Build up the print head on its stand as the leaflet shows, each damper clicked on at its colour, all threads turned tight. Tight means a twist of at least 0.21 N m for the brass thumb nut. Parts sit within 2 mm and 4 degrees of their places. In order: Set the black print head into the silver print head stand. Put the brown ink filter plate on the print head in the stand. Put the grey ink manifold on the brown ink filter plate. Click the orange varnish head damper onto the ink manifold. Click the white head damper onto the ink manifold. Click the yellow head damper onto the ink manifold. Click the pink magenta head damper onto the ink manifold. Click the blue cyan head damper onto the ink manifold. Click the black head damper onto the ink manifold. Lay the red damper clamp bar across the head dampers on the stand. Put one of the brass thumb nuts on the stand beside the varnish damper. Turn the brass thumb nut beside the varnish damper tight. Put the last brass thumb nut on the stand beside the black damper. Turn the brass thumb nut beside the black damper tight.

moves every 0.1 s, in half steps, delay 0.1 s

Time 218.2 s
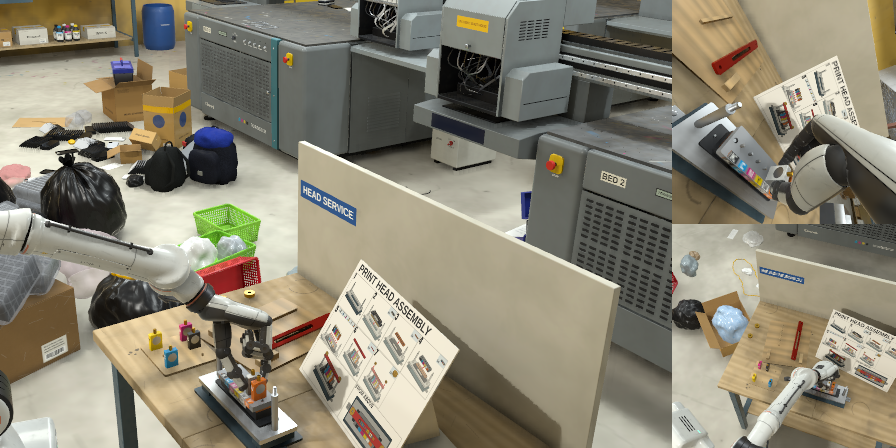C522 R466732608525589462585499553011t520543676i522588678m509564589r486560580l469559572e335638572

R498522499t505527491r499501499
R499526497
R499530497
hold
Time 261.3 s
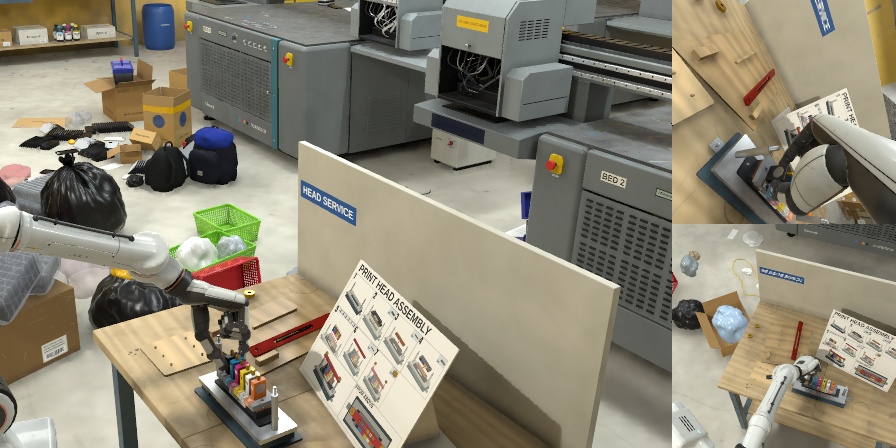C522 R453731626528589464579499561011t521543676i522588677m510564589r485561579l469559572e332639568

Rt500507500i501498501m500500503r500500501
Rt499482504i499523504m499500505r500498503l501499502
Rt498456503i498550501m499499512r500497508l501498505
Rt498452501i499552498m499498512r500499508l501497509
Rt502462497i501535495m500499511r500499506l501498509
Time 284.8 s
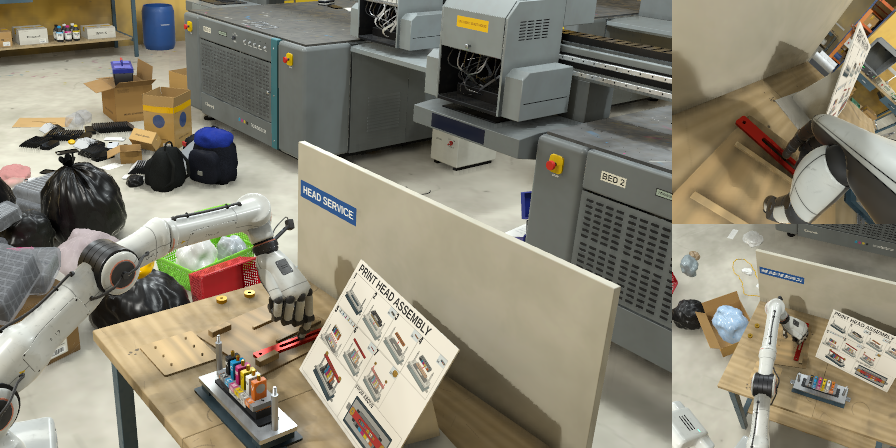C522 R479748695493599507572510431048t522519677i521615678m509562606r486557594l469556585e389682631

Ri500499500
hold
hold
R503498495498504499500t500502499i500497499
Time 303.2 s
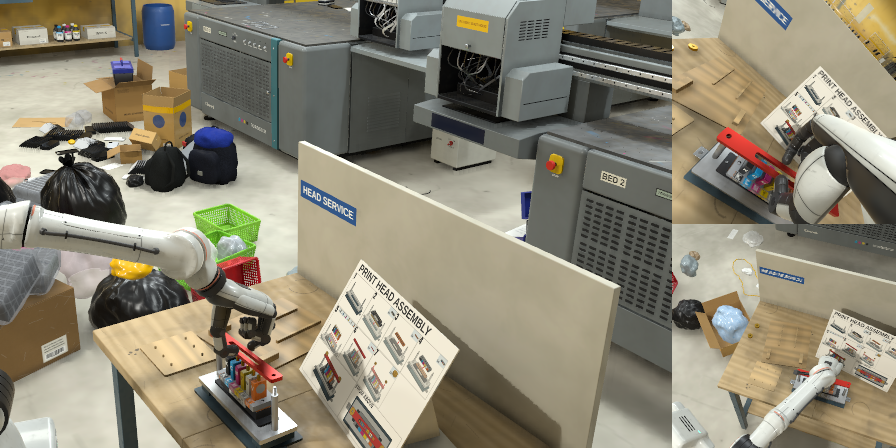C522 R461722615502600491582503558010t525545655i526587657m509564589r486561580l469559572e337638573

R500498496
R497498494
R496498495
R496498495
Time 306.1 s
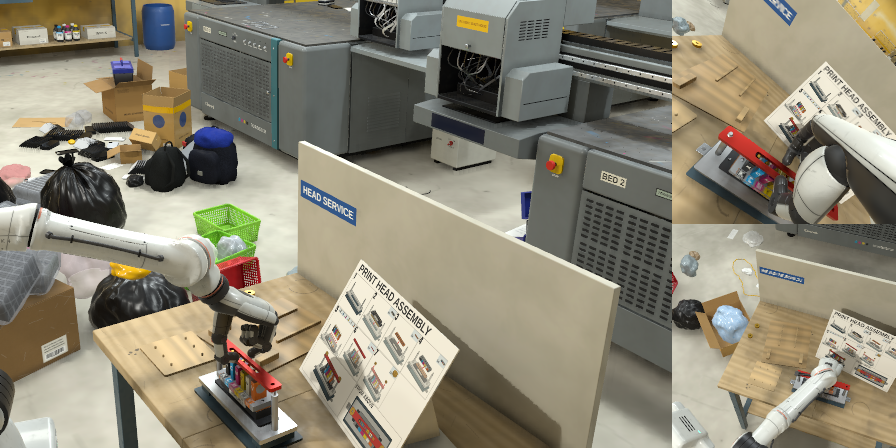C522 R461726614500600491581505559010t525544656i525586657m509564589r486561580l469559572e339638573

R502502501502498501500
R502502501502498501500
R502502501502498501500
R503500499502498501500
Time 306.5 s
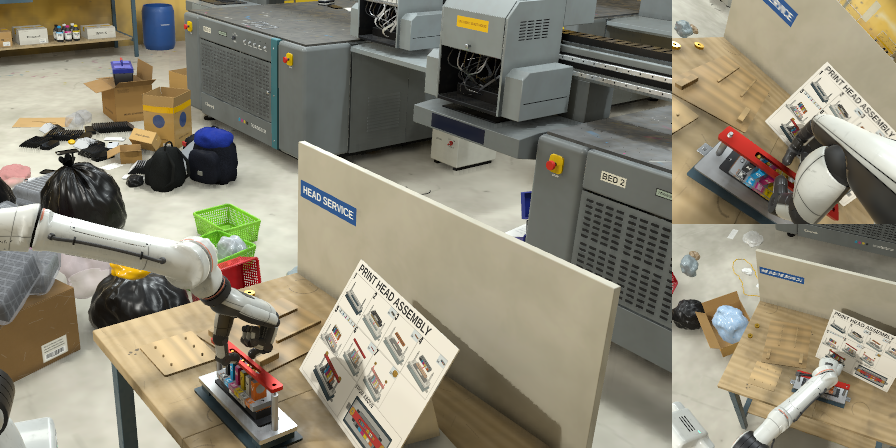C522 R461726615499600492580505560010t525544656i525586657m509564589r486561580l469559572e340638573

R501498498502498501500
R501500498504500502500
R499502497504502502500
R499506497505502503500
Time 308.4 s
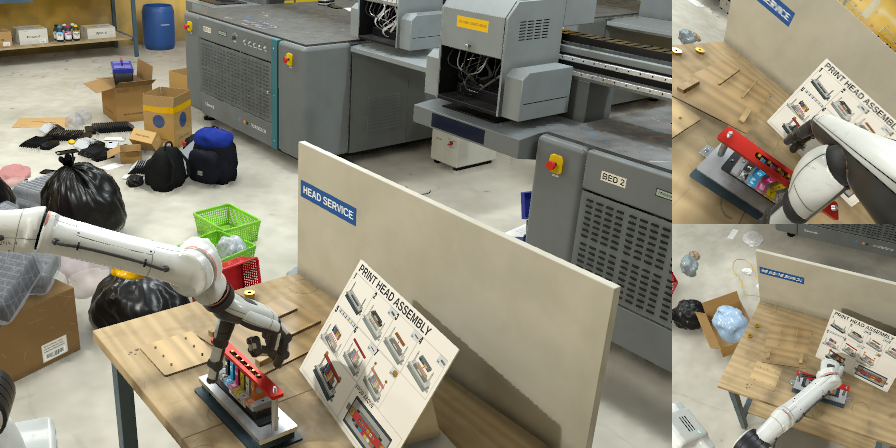C522 R461728615496600497580505560135t522488676i531646678m509643679r486557592l469556580e342638574

Rl500500502
Ri500503499l501500502
R499486502t500510502i500495501m500494500l501499503
R498462504t500512502i500489501m500489500
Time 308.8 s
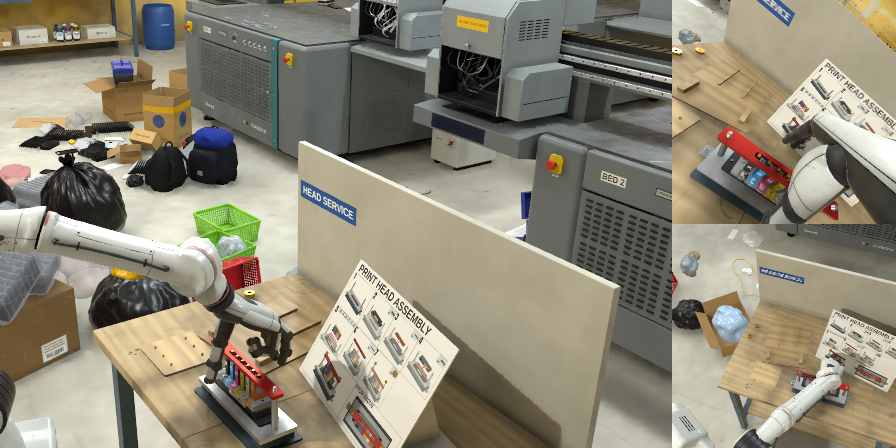C522 R461728615496600497580505560136t521484675i534647678m509649678r486557594l469556582e342638574

R495446522502500496500t500514501i500490500m500488500
R491446554504500493500t500511500m500488500
R490454583505500491500t500509500i500494499m500488500
R487470597506500489500t500510500i500490500m500488500
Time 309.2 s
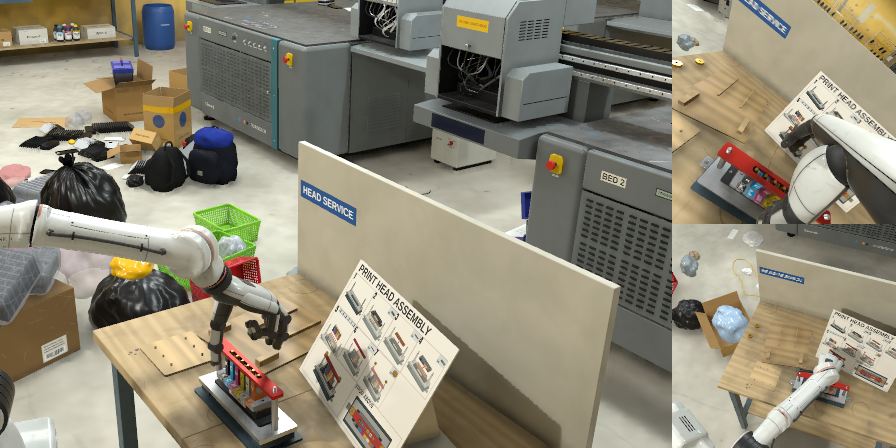C522 R461718621498600498580502560114t521500677i534635679m509636678r486557594l470555585e339638573

R486484603508500489500t500510500i500489500m500488500
R486490603511500488500t500509500i500490500m500488500
R487496602511498488500t500509500i500490500m500488500
R486502603513500489500t500509500i500489500m500488500
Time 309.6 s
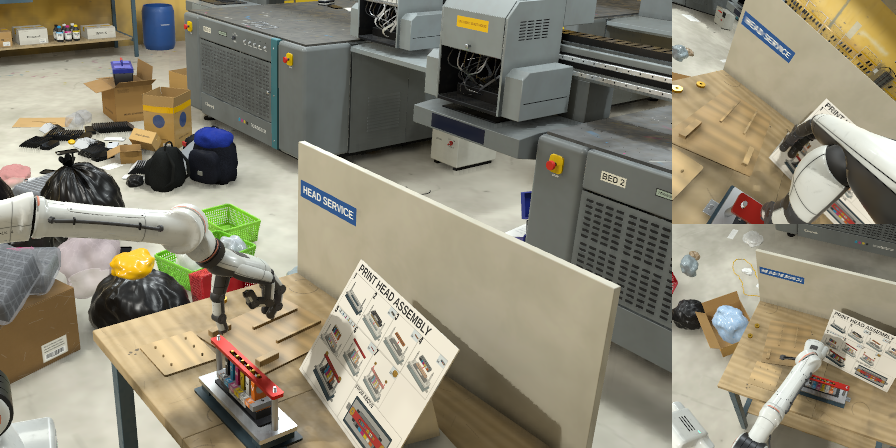C522 R458714644507600503580493560089t521512677i533623678m509620678r486557594l470555585e339638573

R486504603512500490500t500509500i500489500m500488500
R487506602511500492500t500509500i500488500m500488500
R488508604512500495500t500509500i500488500m500494500
R488512607t500510500i500494500m500495500
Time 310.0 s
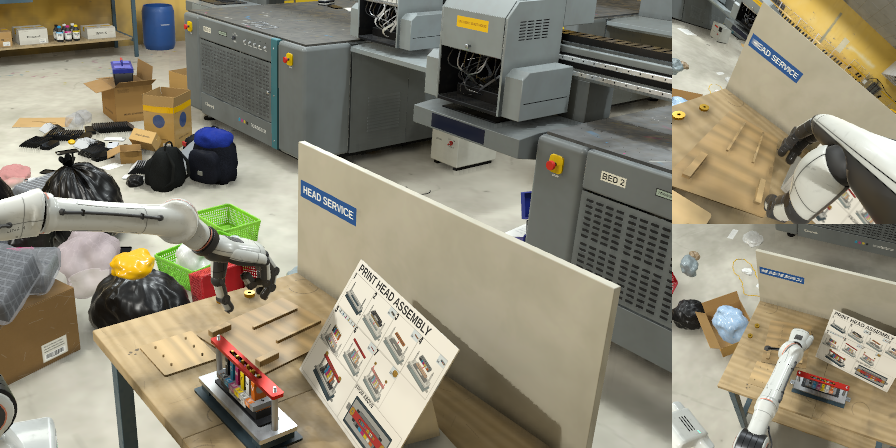C522 R456714667513599509579484559063t521522677i533609678m509605678r486557594l470555585e343638576

R489514605506498501500t500509500i500494500m500496500
R489516603506498501500t500506499i500495499m500493499r500500499l500500499
R490518604504500500500t500501500i500497500m500498500r499500500l500501500
R490520604501500503500t500501500i500499500
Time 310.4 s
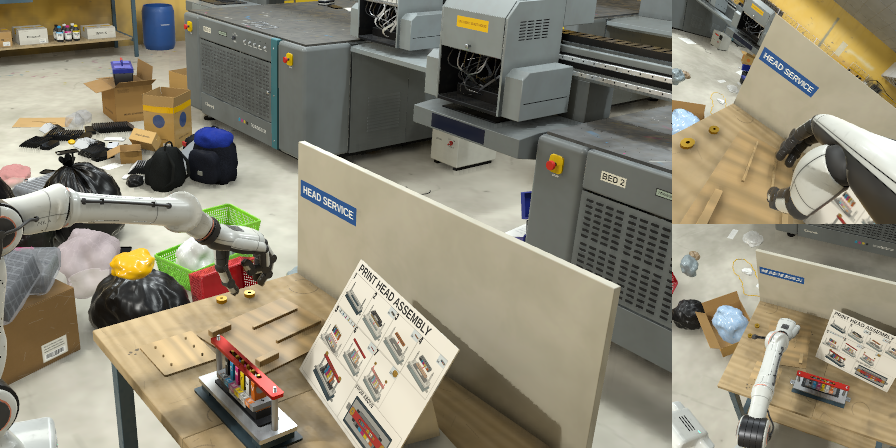C522 R454717691513598513579482559044t521533677i533599678m509598678r486557594l470555585e351640586

R492522604499500506500r500500501
R493524603495500509500m500501500l501500500
R491526602494500508500
R491530602494500506500
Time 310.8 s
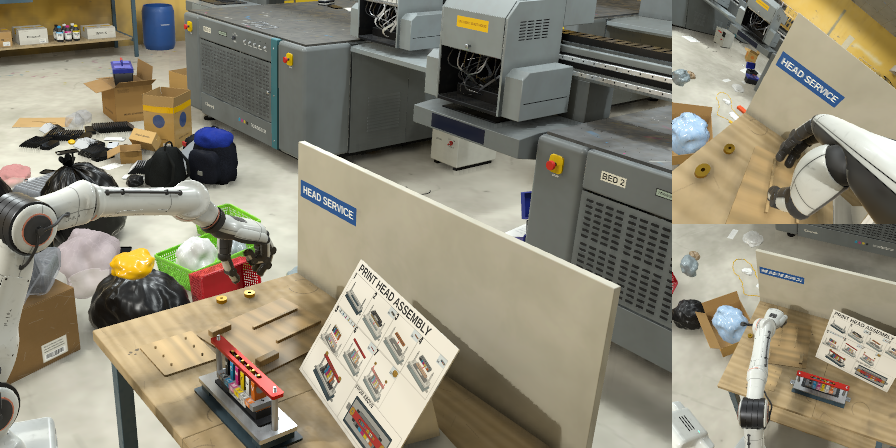C522 R451722715508599510580487559043t521534677i533598678m509598678r486557594l470556585e361646603

R492536600494500506500
R494542596492500507500
R492552587493500505500
R494560567495500504500
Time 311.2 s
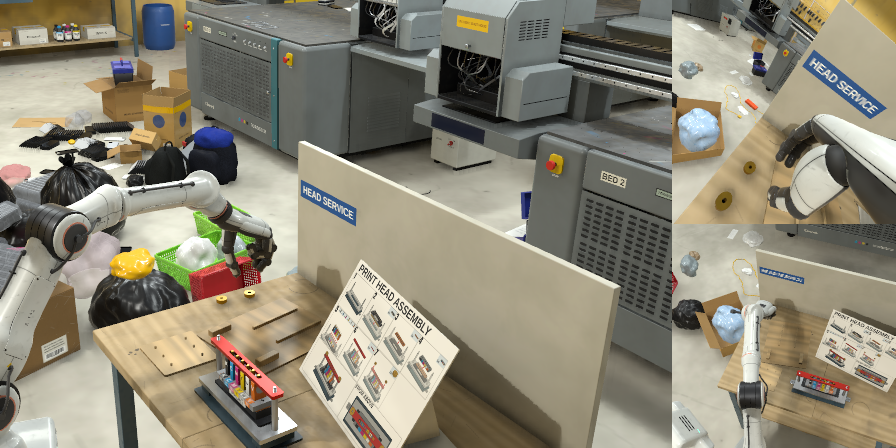C522 R449730737502600503580497559043t521534677i533598678m509599678r486557594l470556585e370661623

R496558541499500502500
R500548516
R500528500
R500510496
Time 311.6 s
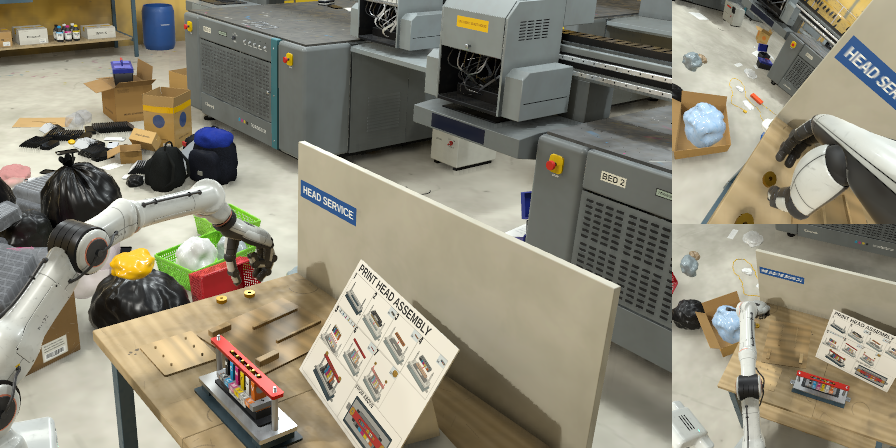C522 R448743747500600499581501559043t521534677i533598678m509599678r486557594l470556585e374672634

hold
R499496497500500500500
R499496497
hold
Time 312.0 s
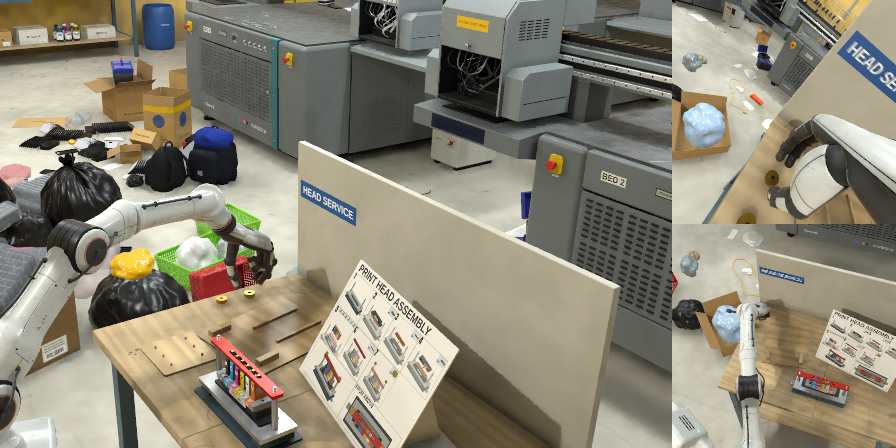C522 R448745747500600500581500559043t521534677i533598678m509599678r486557594l470556585e374672633

hold
hold
hold
R500496496
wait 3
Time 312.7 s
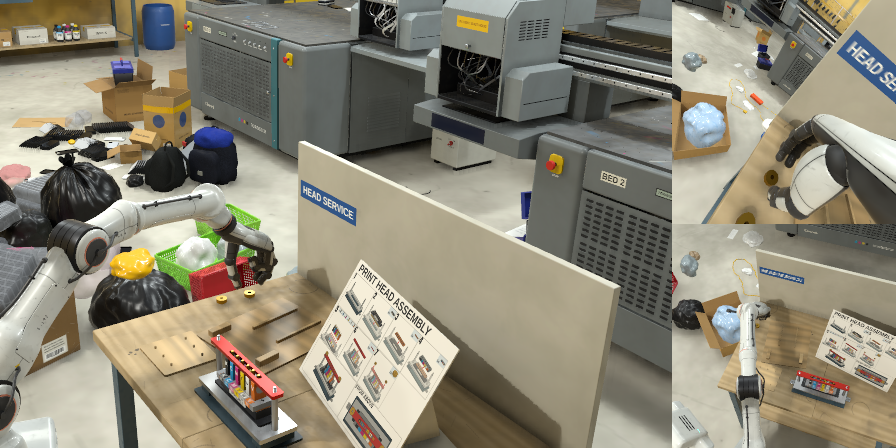C522 R449744747500600500581500559043t521534677i533598678m509599678r486557594l470556585e374672633

R503514499
R504532500
R503542499
R501536498501500498500
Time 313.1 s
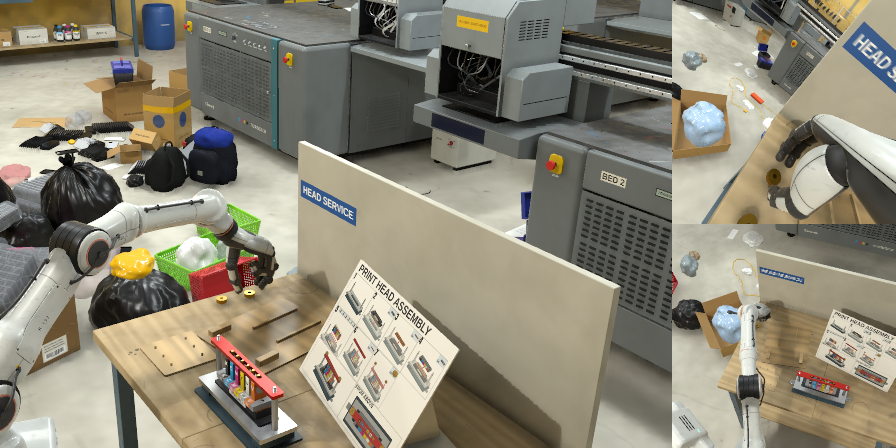C522 R449749747500600500581500559043t521534677i533598678m509599678r486557594l470556585e374673634

R499520497
hold
R499500497
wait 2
Rt500506500i500494500m500495500
hold
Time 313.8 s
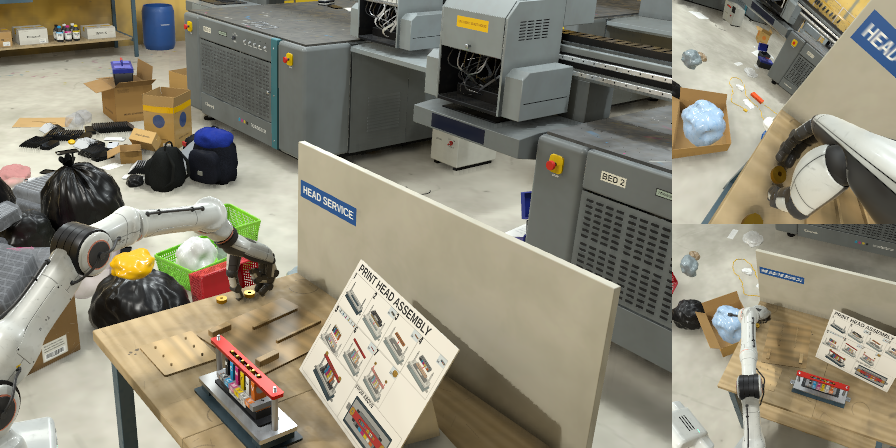C522 R450753747500600500581500559043t521534677i533598678m509599678r486557594l470556585e375674635

Ri500494500m500495500
Rt500506500i500494500m500495500
Rt500506500i500494500m500495500
Rt500506500i500494500m500495500
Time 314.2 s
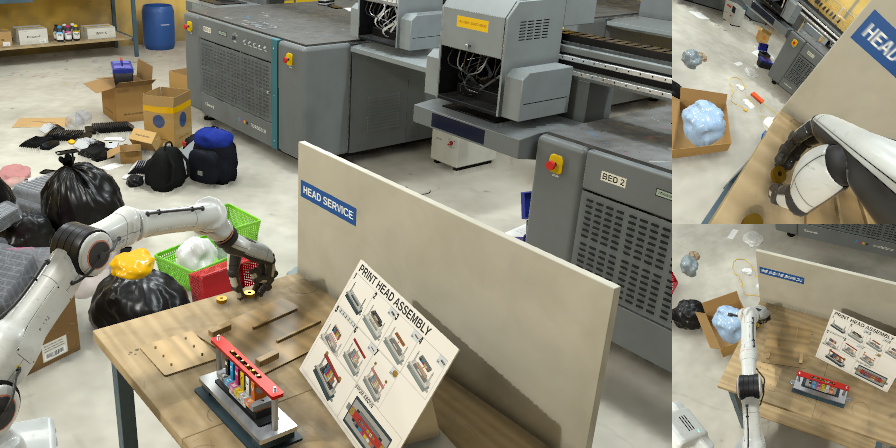C522 R450753747500600500581500559032t521539677i534591678m509593678r486557594l470556585e375674635

R499500497t500507499i500494500m500495500
Rt500503499i500499499m500495500
Rm500495500
Ri500500499m500495500
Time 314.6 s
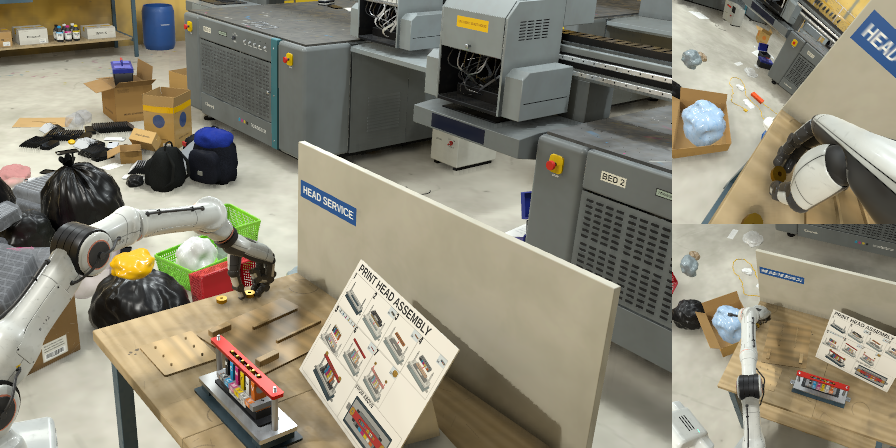C522 R450753747500600500581500559022t521543677i534586679m509586678r486557594l470556585e375674635

Rt500507498i499495499m500499499r500500499
Rt501514497i499492499m499496498r500500496l500500497
Rt502521494i498489497m499493496l500500496
Rt502521494m499492496r500500496l501500496
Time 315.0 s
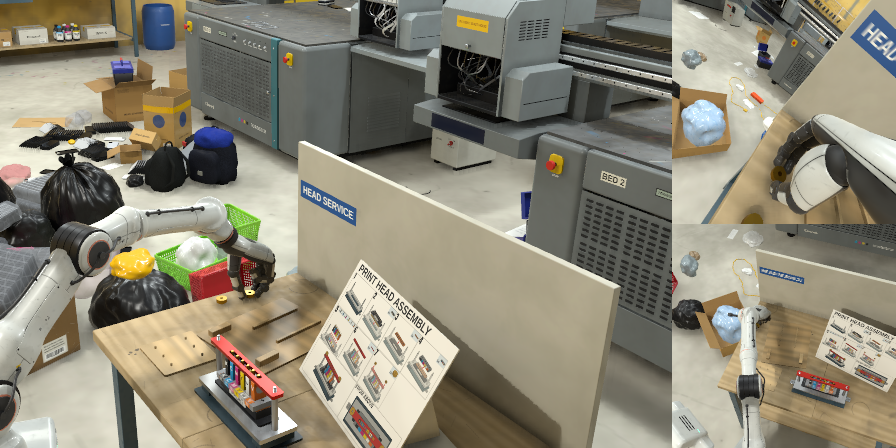C522 R450753747500600500581500559021t521543677i534586678m509585678r486557593l470556584e375674635

R499490497i498489496m500492496r500500496l501501496
R500476496r500500496
R502458479r500501496l501501497
R507446454503498499500i498489497r500501496l500501497
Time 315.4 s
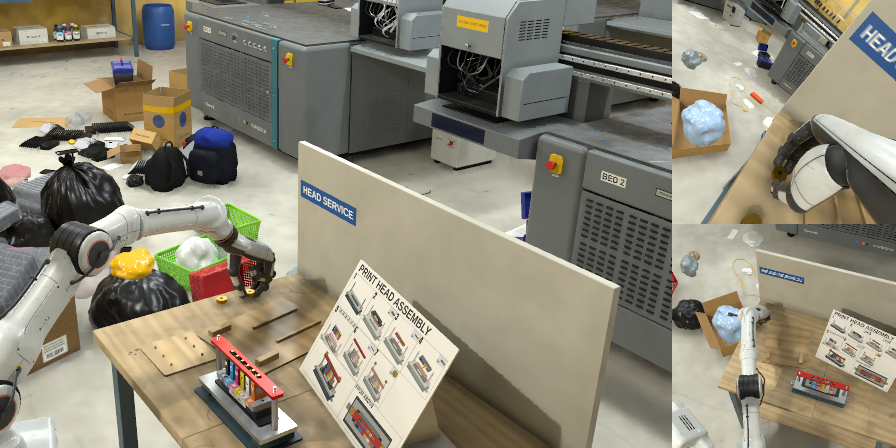C522 R450752747500600500581500559018t521545676i534586678m509584677r486557588l470557579e374673634

R512442431506496497500
R513440416507496495500r499501496l500501497
R512442409507494495500
R513446407507494495500r499501497l500501497
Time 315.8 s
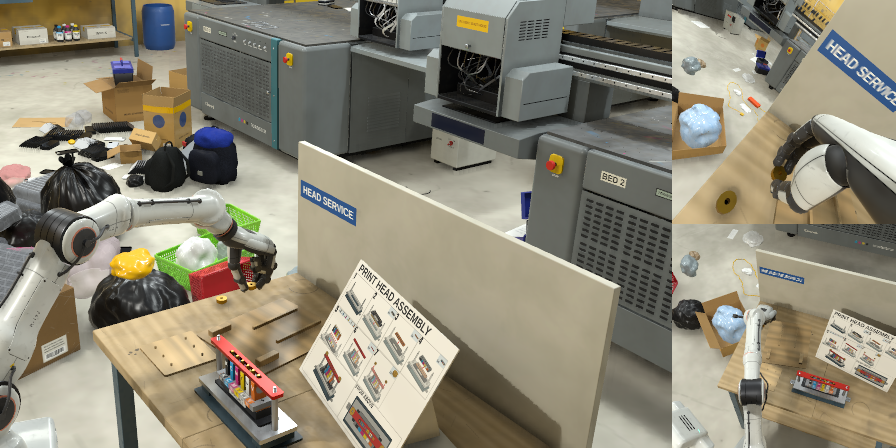C522 R452740734503600504579495561018t521545676i534586678m509584677r486558583l470558575e371660622

R516450406506492494500
R516450406504492493500r500502498
R515450404504492493500
R515454404504492493500
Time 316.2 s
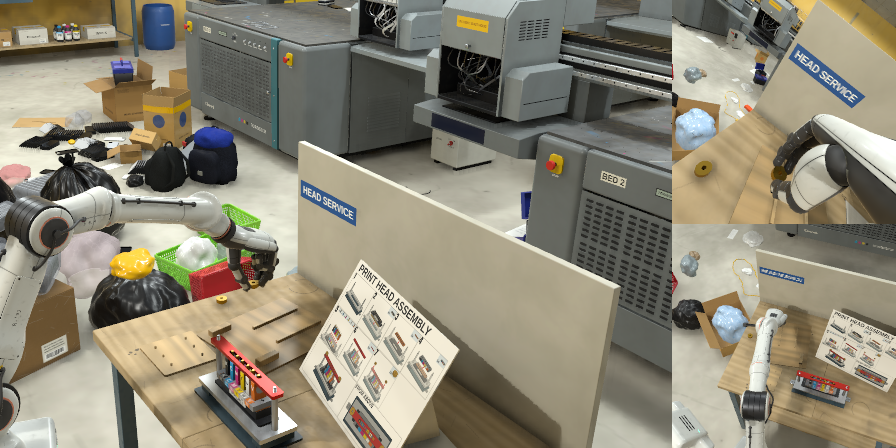C522 R456729714509599510575487565018t521545676i534586679m509584677r486559580l469559573e364648604

R516454402504492493500
R515456404502492492500
R515456404501492494500
R517458405497492496500
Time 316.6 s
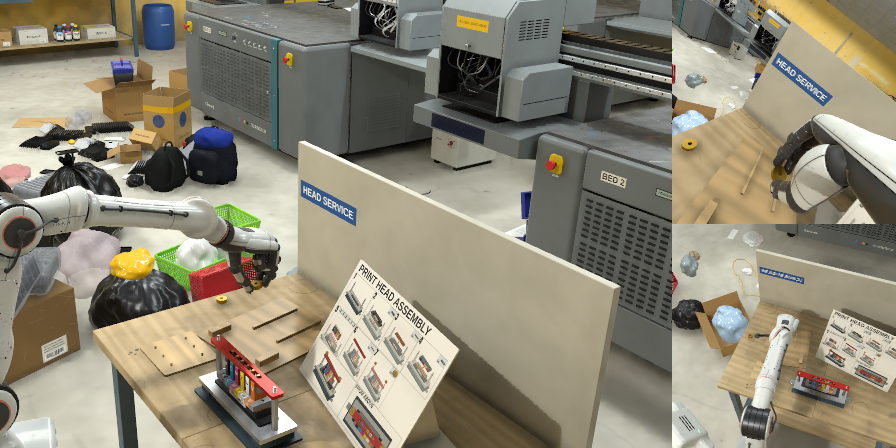C522 R459719693515598514569479569018t521545676i534586679m509584677r486560580l469559572e356641589

R518458403495490497500
R518462403494490499500
R518462403494492499500
R518464403494492499500
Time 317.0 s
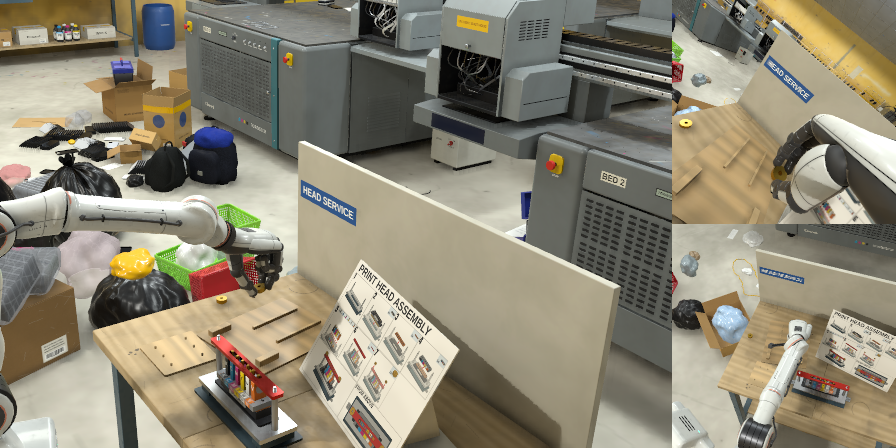C522 R463711672518597514564478574018t521545676i534586679m509584677r486560580l469559572e349639580

R518464403493492501500
R520466402493492501500
R520470402492492502500
R521472400490492506500
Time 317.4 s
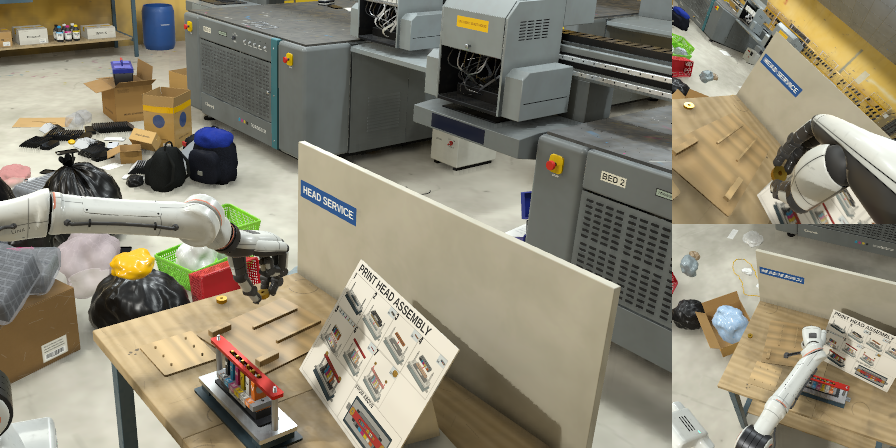C522 R467703651518598511559480578018t521545676i534586679m509584677r486560580l469559572e345638576

R521474400491492509500
R522478399491490509500
R521482400491490509500
R520488398490492510500t503519495i498488496m500493497r499501499
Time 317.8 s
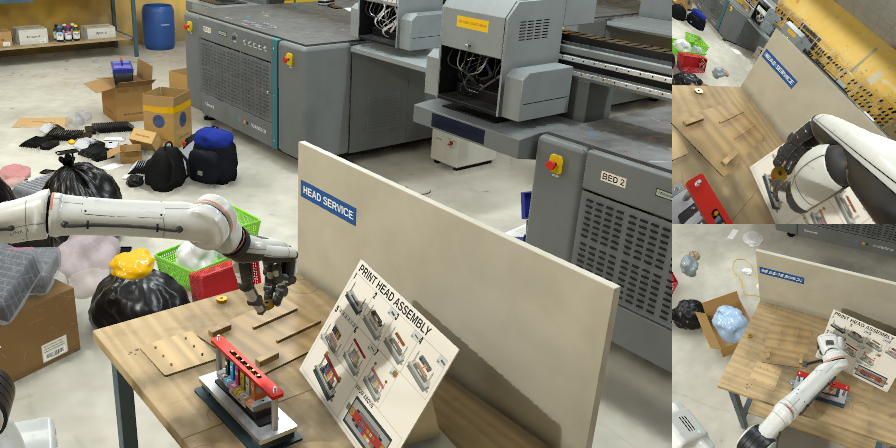C522 R471698628514599507554486583018t521545676i534586679m509584677r486560580l469559572e348639575

R521494396492492511500
R523506397494492511500
R522524403494494511500
R518542410494494511500
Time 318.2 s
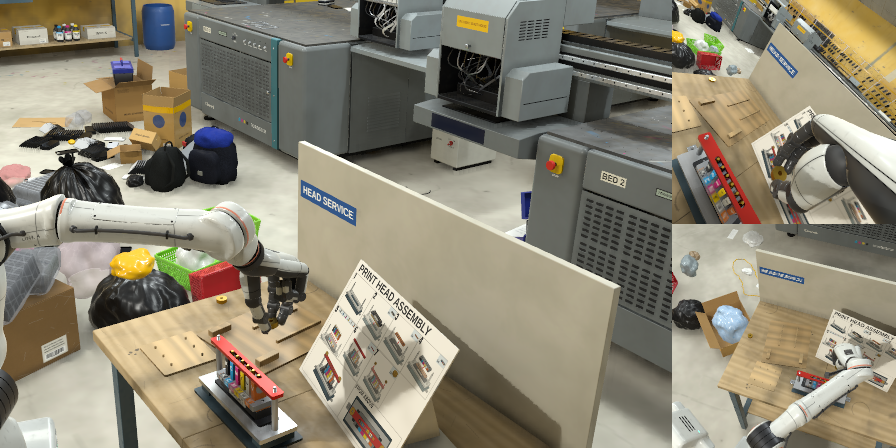C522 R476697606508600503549494587018t521545677i535585678m509584677r485561579l469559572e356640573

R515560429495496509500
R510574456496498507500
R502570479
R499554493
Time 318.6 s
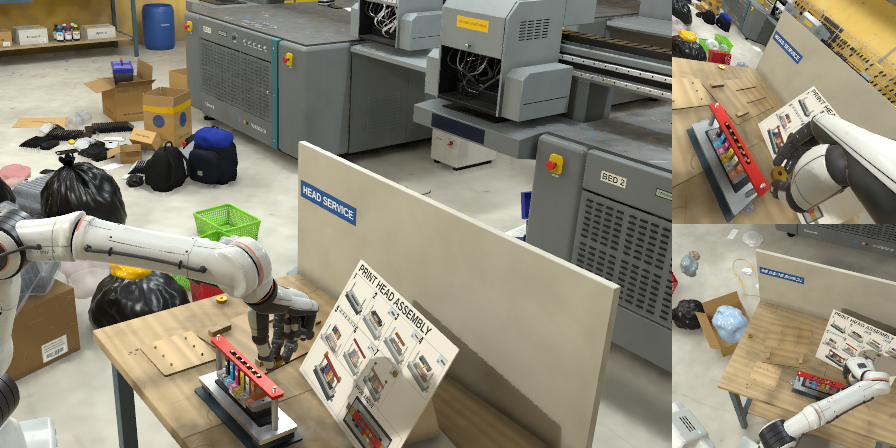C522 R479710590502600501547498588018t521545677i535585678m509584677r485561579l469559572e365642570

R498530499500500500500
hold
hold
hold
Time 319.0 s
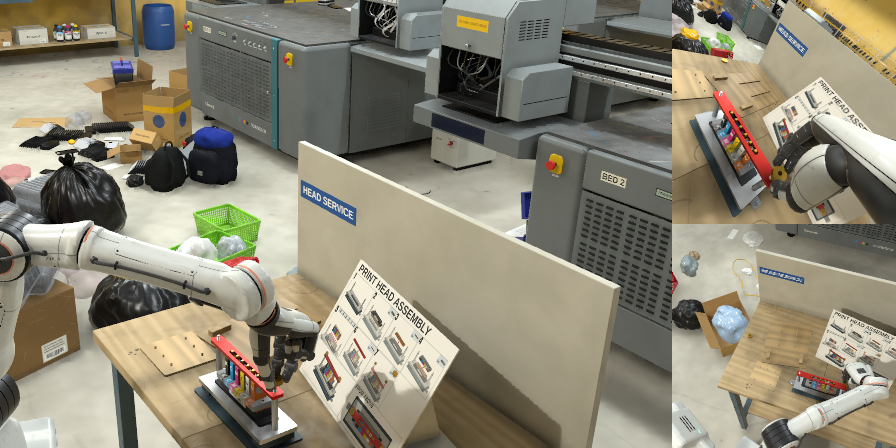C522 R479718590501600501546499589018t521545677i535585678m509584677r485561579l469559572e366642570

hold
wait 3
R497500501
R496500503
hold
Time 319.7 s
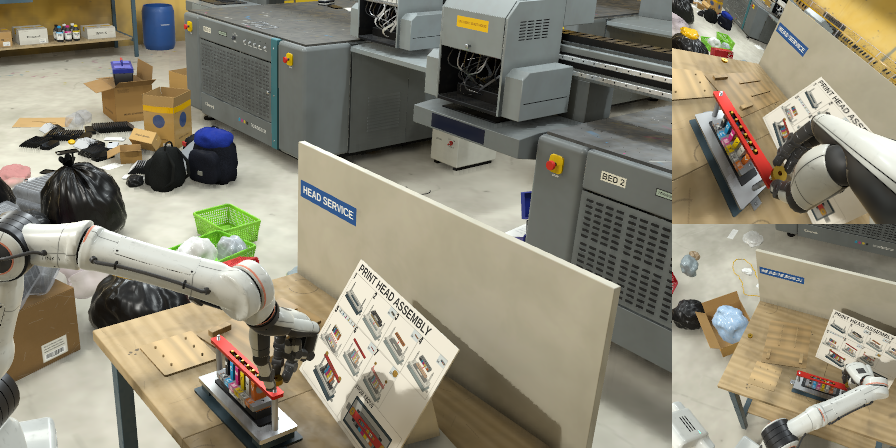C522 R479718590501600501546499589018t521545677i535585678m509584677r485561579l469559572e366642570

Rt504519495i497488496
hold
R498498499
R495500497
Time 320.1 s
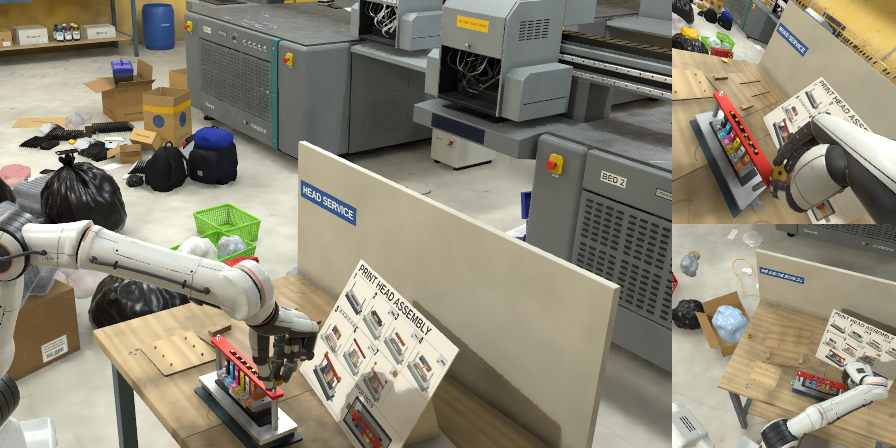C522 R479718590501600501546499589019t522545677i534585678m509584677r485561579l469559572e366642570

R492504498499500502500
R496506500
R502506501t502514496i498490497m500496499
R504504502
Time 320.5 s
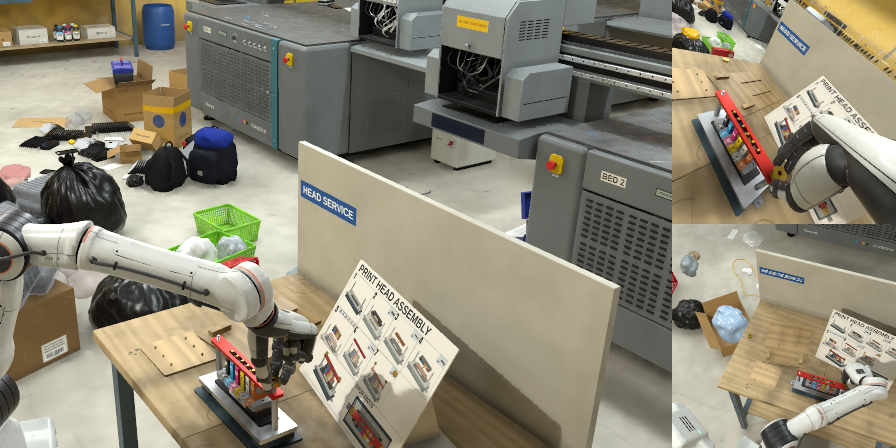C522 R478719590500600500546500589019t522545677i534585678m509584677r485561579l469559572e366642570

hold
R497500501
R495498502
R495498502
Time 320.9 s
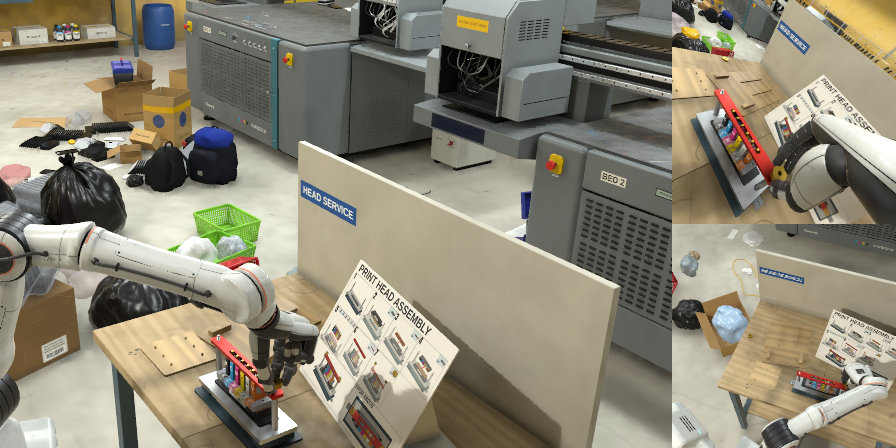C522 R479720590500600500546500589019t522544677i534586679m509584678r485561579l469559572e366642570

R494498499
R495500497
R496498495
R497500496t503515496i497489496m499494497
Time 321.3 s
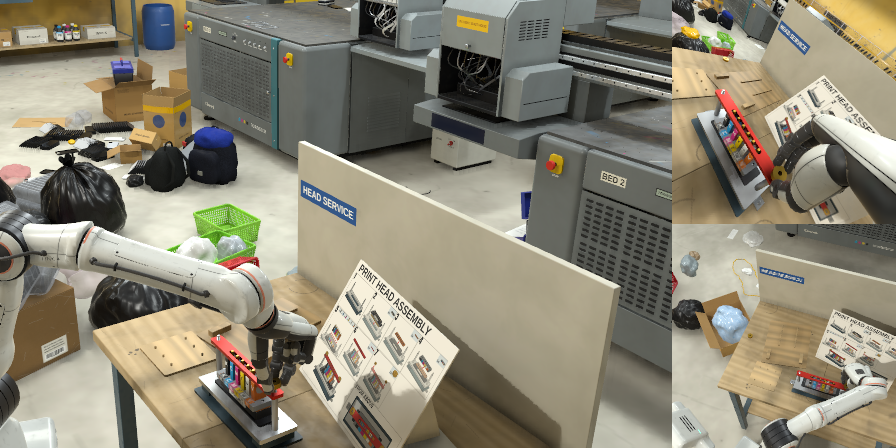C522 R478720590500600500546500589019t521545677i534586679m509584678r485561579l469559572e366642570

R500500496t503517495i497487496m499493497
Rt504519495m499492497
R501500498500502500500m500493497
R500500500500508500500t503519494i498486495
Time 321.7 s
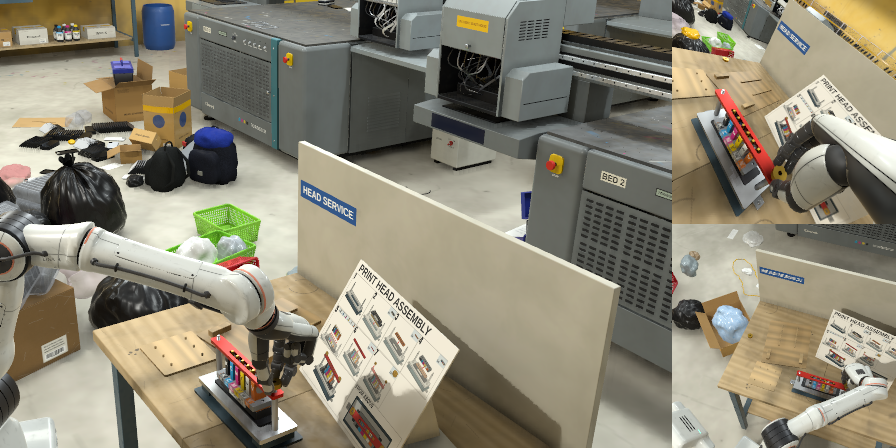C522 R478720590500600500547500589019t522545677i534586679m508584678r485561579l469559572e366642570

R497502501500516500500t502516496i498487496m500495498
R496500500500526500500t501513496i498489496m500496498
R496498500501532498500t501514496
R496500500499536497500t503516495i497488496m500494497
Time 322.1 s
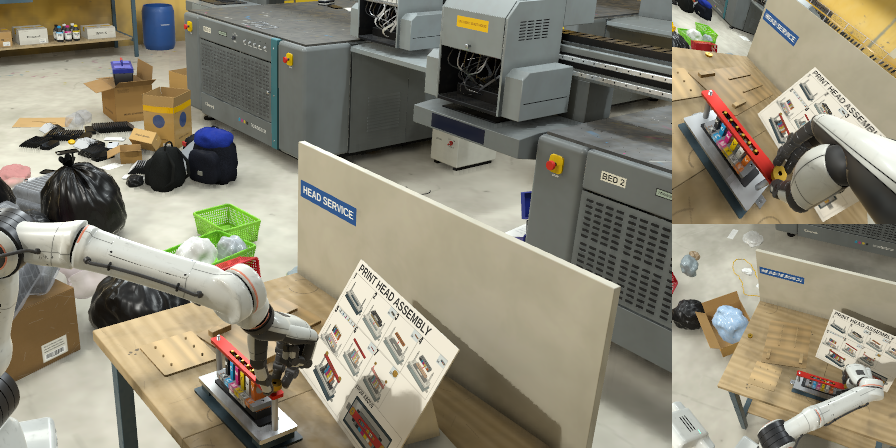C522 R478721590499600501560500580019t521545677i534585678m509584678r485561579l469559572e363641570

R496500500498536499500t504518495m500493497
R496498498498532499500t504519495i498487496
R496498498498526499500i498487496
R497500501498516499500
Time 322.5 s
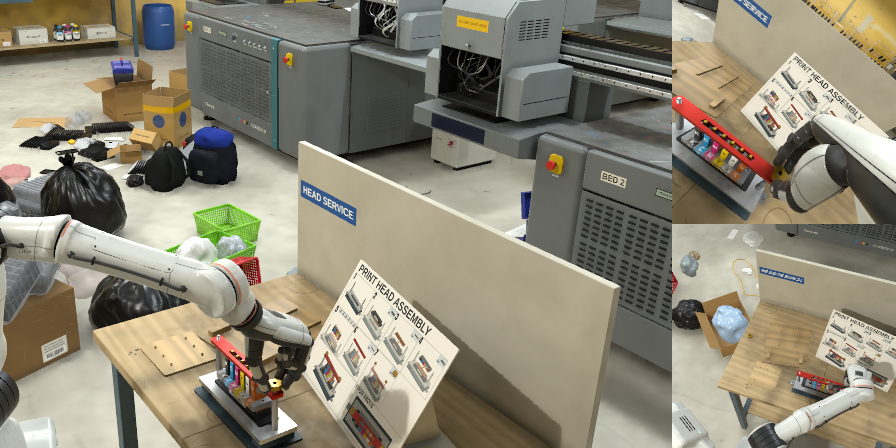C522 R478721590500600501578500563018t521545677i534586678m509584678r485561579l469559572e355640572

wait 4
Rt502510498i498494498m500496499
Rt501500500i500499500m500499500
R496498498t500499500i500501500m500501500
Rt500499500i500502500m500502500
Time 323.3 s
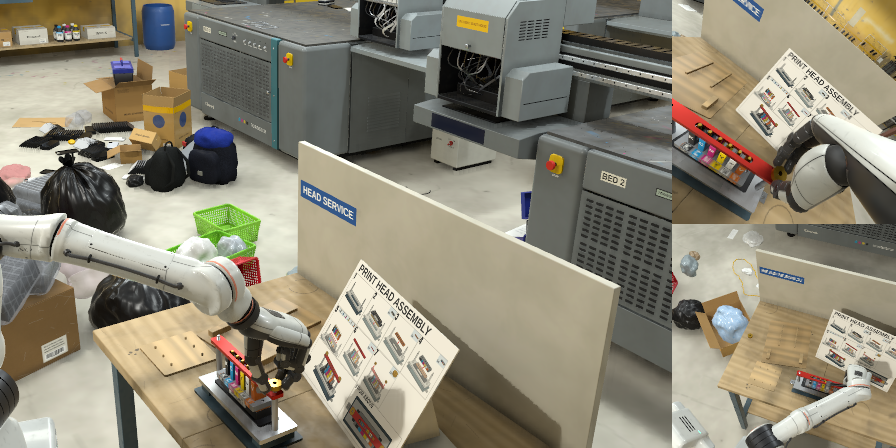C522 R478721590500600500580500559020t520544677i534586678m509585678r485561579l469559572e353639572

Rt500498500i500502500m500502500
Rt500497500i500502500m500503500
Rt501493499i500509499m500509499r500500504l501498504
Ri499510499m500511499r500498505l500498505
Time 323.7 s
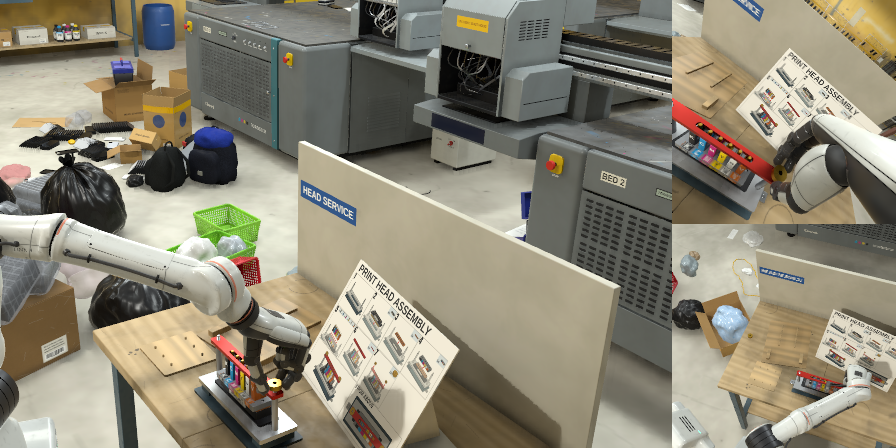C522 R478721590500600500580500559025t520542677i535589679m509588678r485561579l469559572e353639572

Rt501496500i499507500m500508500r500497510l501498508
Ri499501500m500502500l501498506
R500500500r500500505l500500504
R497504501t500501500m500499500r500500503l500500502
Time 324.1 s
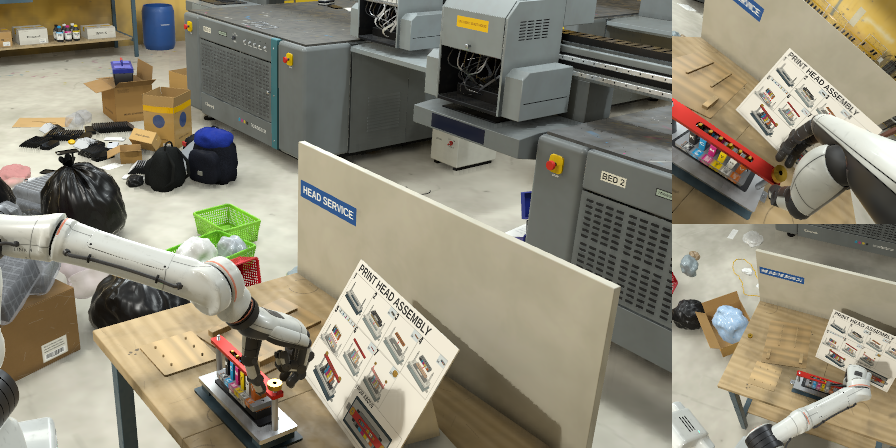C522 R478721590500600500580500559040t521536677i534597678m509598678r486558589l469556580e353639572

R483506502499502497500r500500503l501500503
R460502503l501500502
R468498488r500499502l501500502
R508498455m500495499l501500501
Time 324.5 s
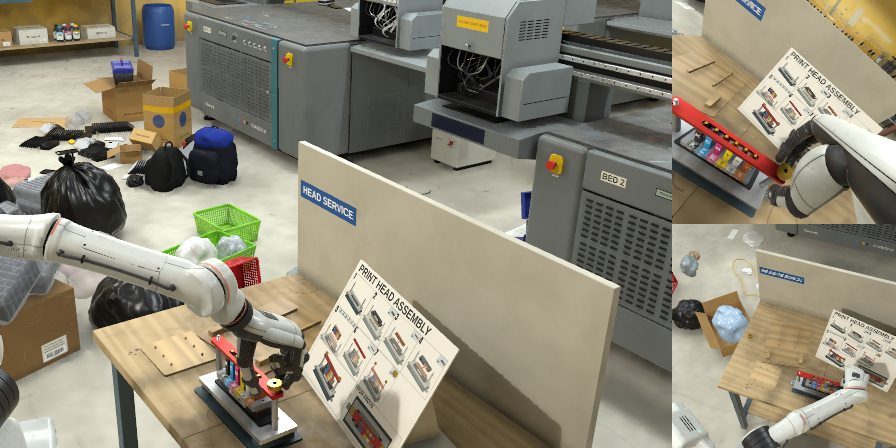C522 R474722590502600500581499559041t521537677i533596678m509601679r486558593l469556584e348639573

R548500457m499489498
R571500495499500502500m499489498
R548500530i499492499m500498500
R492500536i500498500m500501500
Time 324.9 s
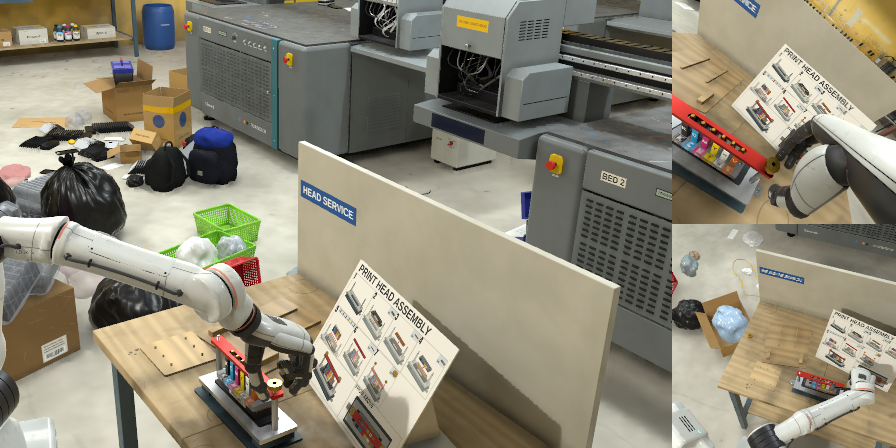C522 R482722586501600500581499559038t521537677i534597678m509595678r486557594l470556584e357640571

R462498537
R469496549t503501500i500501500
R471498532t505503500
R454498485
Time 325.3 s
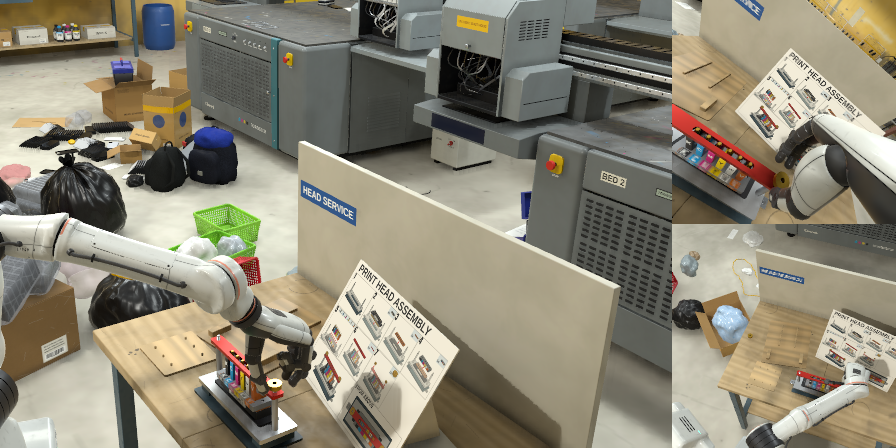C522 R479722595501600500581499559041t519533677i534595678m509596678r486557594l470556584e353639573

R465498443
R509498428t499500500
R550502449
R571502495m500490498
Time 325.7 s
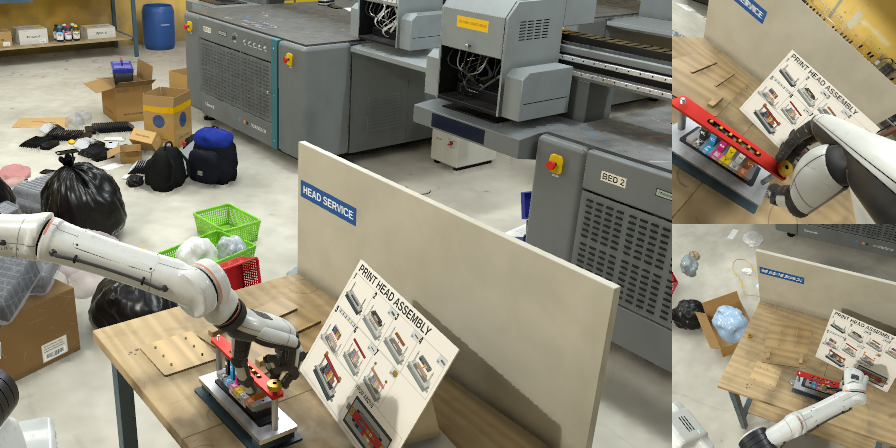C522 R475721588502600500581498559044t522537677i535601679m509603680r486557594l470556584e349639572

R547500527i499493499m500498500
R492500536i500499500
R463496539m500502500
R468496551
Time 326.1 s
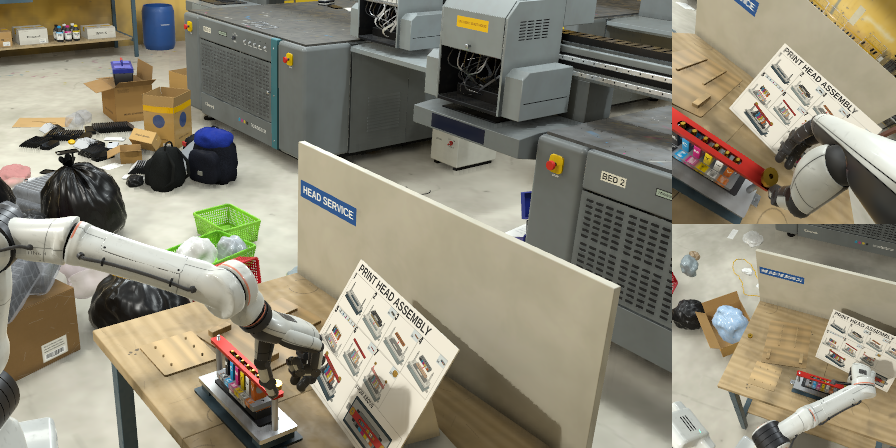C522 R483722590500600500581500559037t518536677i534595678m509595678r486557594l470556584e357640572

R470498531t505503499m500501500
R453500482t504505499
R466498441t501502500
R508496430t499500500
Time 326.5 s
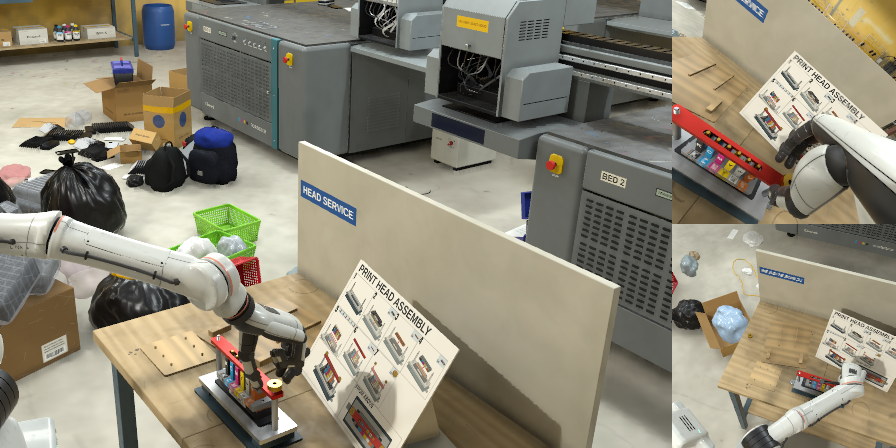C522 R474722594501600499581499559038t522537676i534596678m509596678r486557594l470556584e348639573

R550500449m499491498
R571502495m500490497
R548502530i498493499m500498499
R494500537i499499500
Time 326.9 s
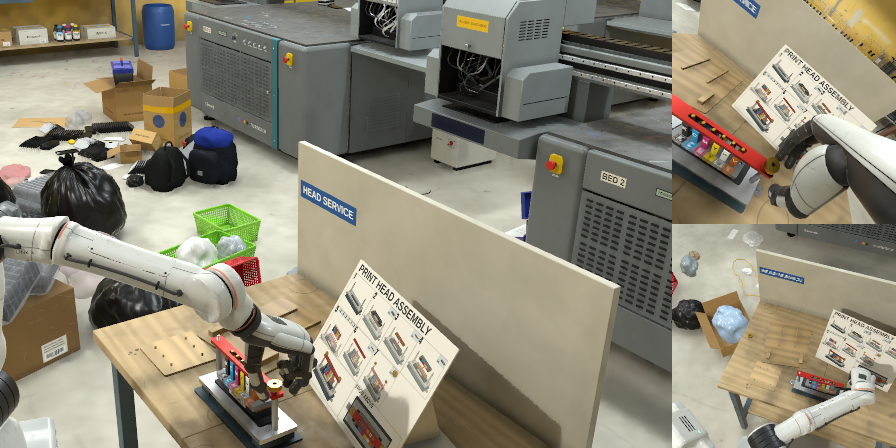C522 R482721586501600500581499559038t521537676i534597678m509595678r486557594l470556584e357640571

R463496539m500501501
R469496549i500501500
R471500532t504503500
R454500485t504505500
